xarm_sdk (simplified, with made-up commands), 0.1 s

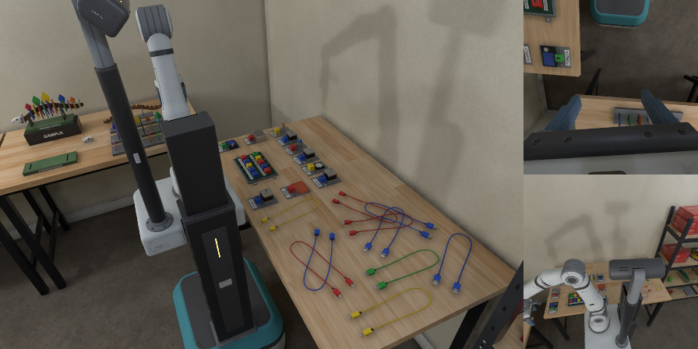R 476 -41 277, 0 0 -100, -16 99 0, 91. Base. Camera -989 101 910, 76 -27 -60, -38 -92 -7
arm.set_servo_cartesian([476.3, -41.4, 277.3, -180.0, 0.0, -170.8])
arm.set_gripper_position(700)
base.move(0.0, 0.0, 0.0)

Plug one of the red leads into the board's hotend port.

arm.set_servo_cartesian([443.0, -76.0, 254.7, -180.1, -0.3, -157.3])
arm.set_gripper_position(426)
base.move(-0.1, 0.0, 0.0)
